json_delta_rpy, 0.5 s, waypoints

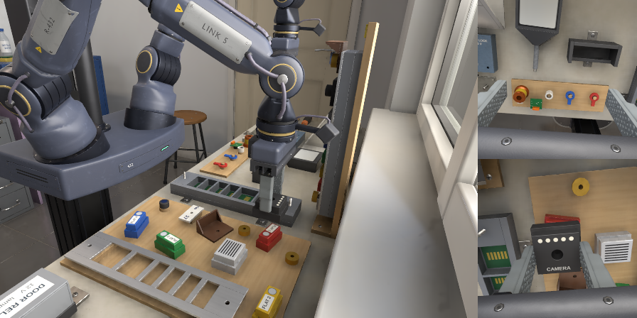R 572 -127 857, 0 0 -100, 0 -100 0, 47. L 461 245 1003, 0 0 -100, 0 -100 0, 110. Base. Camera 720 -601 1149, -38 83 -40, 90 43 3

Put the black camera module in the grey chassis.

{"right": {"position": {"x": -42.6, "y": 108.3, "z": -13.6}, "rotation": {"roll": 0.0, "pitch": 0.1, "yaw": -0.5}, "grip": 0.34}, "left": {"position": {"x": 0.0, "y": 0.2, "z": 0.0}, "rotation": {"roll": 0.1, "pitch": 0.0, "yaw": 0.0}}}
